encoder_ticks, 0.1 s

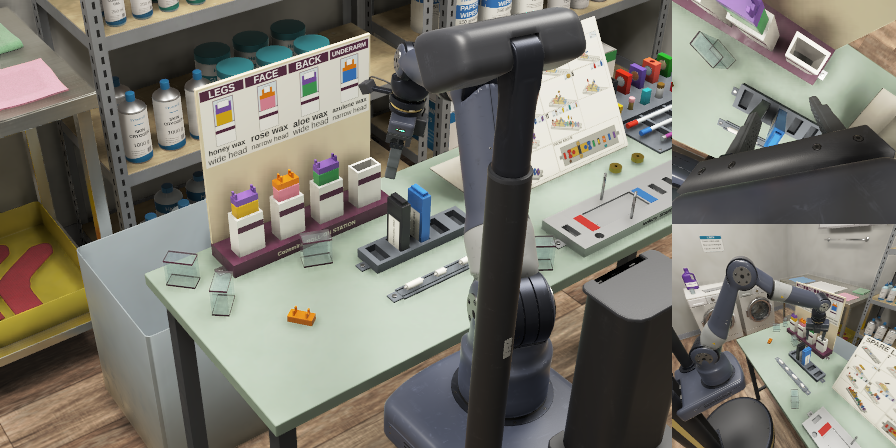R joints 22 40 69 10 67 -71, 568 -165 166, 12 12 -98, 72 -70 0, 71. Torso joints 510. Base. Camera -764 875 1245, 67 -45 -59, -57 -82 -2
2296,2499,2837,2162,2814,1239,71,510,0,0,2048

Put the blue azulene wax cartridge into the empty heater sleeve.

2311,2481,2859,2167,2832,1121,71,510,0,0,2048
